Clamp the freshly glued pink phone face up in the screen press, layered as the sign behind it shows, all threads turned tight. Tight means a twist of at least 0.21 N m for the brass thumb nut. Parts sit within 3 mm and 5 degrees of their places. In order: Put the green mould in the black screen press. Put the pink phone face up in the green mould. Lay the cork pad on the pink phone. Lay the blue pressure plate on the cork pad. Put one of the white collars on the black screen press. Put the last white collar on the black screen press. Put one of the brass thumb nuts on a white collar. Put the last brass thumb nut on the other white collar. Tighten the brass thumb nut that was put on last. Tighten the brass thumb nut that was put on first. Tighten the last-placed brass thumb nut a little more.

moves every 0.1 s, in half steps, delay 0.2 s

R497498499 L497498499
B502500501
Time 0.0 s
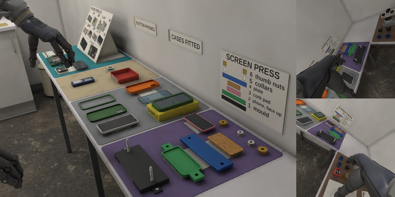C526 R418589365500600501594500533096t515488623i521606624m504606625r487607622l472604602e356590313 L421572479500600499402500521096t515512623i521394624m504394625r487393622l472396602e343572511

B507501503
B514502507
L503502501 B521503511
B527503514
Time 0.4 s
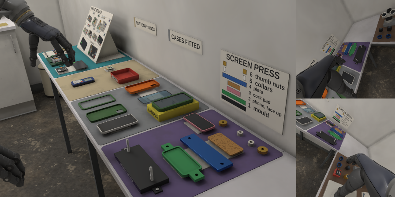C526 R420588366500600501594499534096t515488623i521606624m504606625r487607622l472604602e357590314 L421572480501600499402501520096t515512623i521394624m504394625r487393622l472396602e344572511

B533504516
R498500501 B539505519
B543506522
B547506524
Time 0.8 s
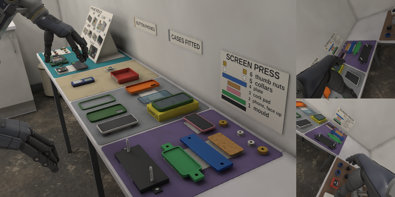C526 R435589376500600501592500538096t515488623i521606624m504606625r487607622l472604602e372590320 L431572489500600499401500516096t515512623i521394624m504394625r487393622l472396602e351572516

B550507526
B553507527
B554508528
B555508528
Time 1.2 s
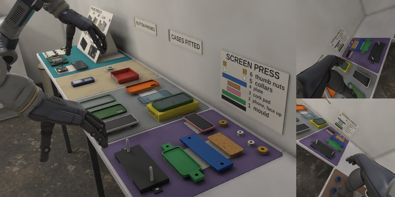C526 R457589392500600501589500545096t515488623i521606624m504606625r487607622l472604602e398590331 L445572505500600499400500508096t515512623i521394624m504394625r487393622l472396602e362572526

B555508528
B554507527
B552507526
B550507525
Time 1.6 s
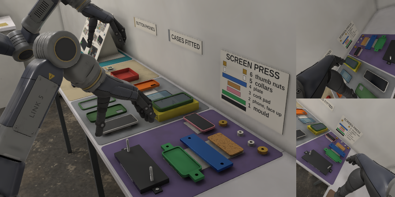C526 R481589414500600501585500553096t515488623i521606624m504606625r487607622l472604602e428590348 L459572525500600499400500499096t515512623i521394624m504394625r487393622l472396602e375572538

B546506524
B542506522
B537505519
B532504516
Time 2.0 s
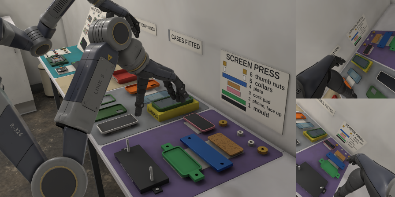C526 R501589434500600501581500559096t515488623i521606624m504606625r487607622l472604602e453590364 L471572543500600499400500491096t515512623i521394624m504394625r487393622l472396602e386572550

B526503513
B519502510
B513502506
B506501503
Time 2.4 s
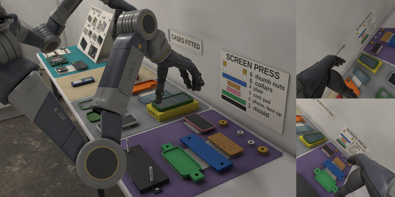C526 R512589447500600501578500563096t515488623i521606624m504606625r487607622l472604602e469590376 L477572555500600499401500487096t515512623i521394624m504394625r487393622l472396602e392572559

hold
hold
hold
hold
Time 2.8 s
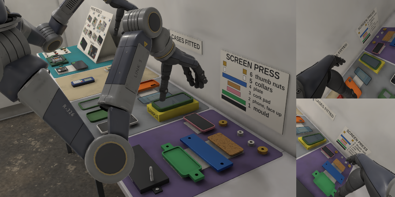C526 R514588450500600501577500564096t515488623i521606624m504606625r487607622l472604602e473590379 L477572557500600499401500486096t515512623i521394624m504394625r487393622l472396602e393572561

hold
hold
hold
hold
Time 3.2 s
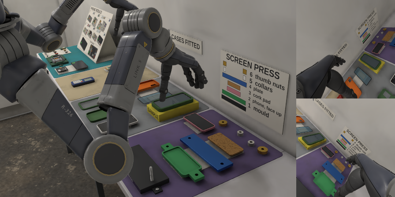C526 R514589450500600501577500564096t515488623i521606624m504606625r487607622l472604602e473590379 L478572557500600499401500486096t515512623i521394624m504394625r487393622l472396602e394572560

hold
Rr500497501
Ri501500500m501500500r500476499l501488505
Ri502500500m502500500r501442481l505457504
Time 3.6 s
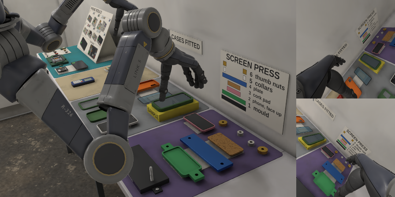C526 R514589450500600501577500564096t515488623i521606624m504606625r487607622l472604602e473590379 L477572557500600499401500486096t515512623i521394624m504394625r487393622l472396602e394572560

Ri502500500r502441455l507438480
Rr503465451l505452456
Rl502480459
Rl500499478
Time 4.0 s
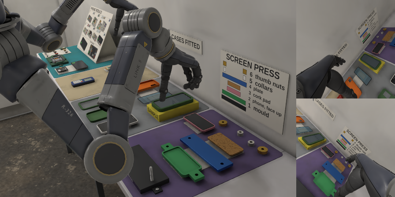C526 R514589450500600501577500564096t515488623i523605624m506606625r489542589l478546594e473590379 L477572557500600499401500486096t515512623i521394624m504394625r487393622l472396602e394572560

Rl500502494
Rr500501496l501501496
R499498503502500499500
R501492510506500498500r500500498e498506515
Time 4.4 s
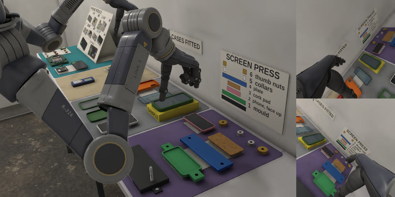C526 R514589450500600501577500564096t515488623i523606624m506606625r490540570l478539562e473590379 L477572557500600499401500486096t515512623i521394624m504394625r487393622l472396602e394572560

R504488520509500495500r500500499e496514528
R506484527511498495500e493520538
R508484531515500493500e490524547
R508484533517502493500e481530554
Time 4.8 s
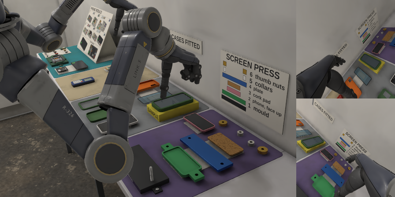C526 R515587453502600506577495564096t515488623i523606624m506606625r490540567l479539559e472592383 L477572557500600499401500486096t515512623i521394624m504394625r487393622l472396602e394572560

R510490532517502495500e473532561
R509498529517504495500e465534561
R507512521514508498500e456536562
R507524515511510501500e450534560
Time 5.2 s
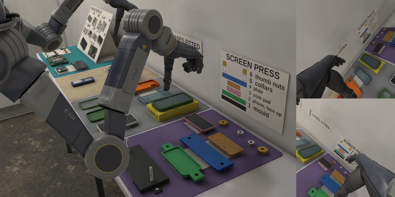C526 R518584461506598518577484562096t515488623i523606624m506606625r490540566l479539559e468598394 L477572557500600499401500486096t515512623i521394624m504394625r487393622l472396602e394572560

R504540507507510502500e441532552
R501556496501510504500e436530543
R498568486495512506500e435526535
R493574477489512505500e434522525
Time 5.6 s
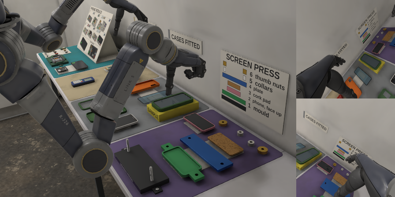C526 R519591464507597524581481555096t515488623i523606624m506606625r490540566l479539559e457606407 L477572557500600499401500486096t515512623i521394624m504394625r487393622l472396602e394572560

R489578470485510507500e438518515
R486578462483508507500e444514507
R486572461483508505500e450512501
R486562461482506503500e460510498
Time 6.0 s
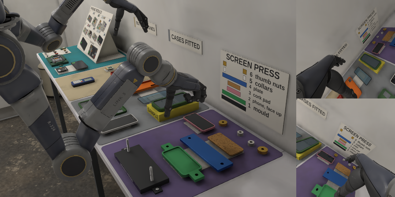C526 R518608459503599516587489549096t515488623i523606624m506606625r490540566l479539559e442611413 L477572557500600499401500486096t515512623i521394624m504394625r487393622l472396602e394572560

R486550462484504503500e468508497
R488538468489502504500e476504497
R491524478492502502500e486502496
R496512489494502500500e496500499
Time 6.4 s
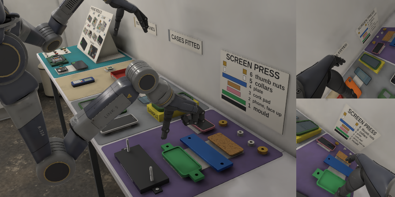C526 R514622450500600503589498546096t515488623i523606624m506606625r490540566l479539559e433613412 L477572557500600499401500486096t515512623i521394624m504394625r487393622l472396602e394572560

hold
hold
hold
hold
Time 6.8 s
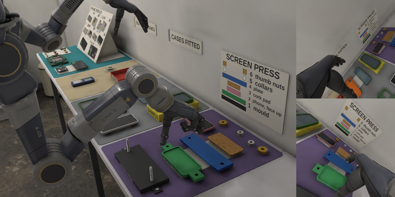C526 R514624448500600499589500545096t515488623i523606624m506606625r490540566l479539559e430613411 L477572557500600499401500486096t515512623i521394624m504394625r487393622l472396602e394572560

hold
R497498497
R496496495
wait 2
R499508498t500502501i500496501m500498500
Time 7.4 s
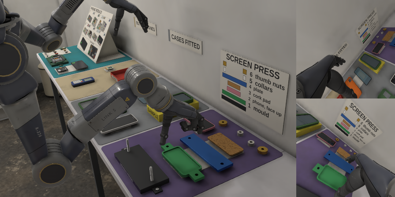C526 R514624448500600500589500545096t515488623i523606624m506606625r490540566l479539559e430613411 L477572557500600499401500486096t515512623i521394624m504394625r487393622l472396602e394572560

R499514498t500510501i500492501m500489500
R497516499t500511501m500488500
R497518499t500506500i501495500m500495500
R497518499t500504500i501495500m500496500
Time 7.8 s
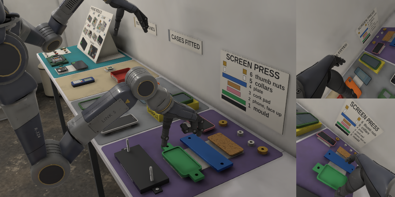C526 R514626448500600500589500545090t515494624i523599625m506599625r490540566l479539559e430614411 L477572557500600499401500486096t515512623i521394624m504394625r487393622l472396602e394572560

R499518498t500505501i500498501
R499518498t500514501i499494501m500492500r500500497l500500498
R499518498t500504500i500498500m500499500r500500499l500501500
R497516499t500508500i500495500m500497500r500500498l500500499
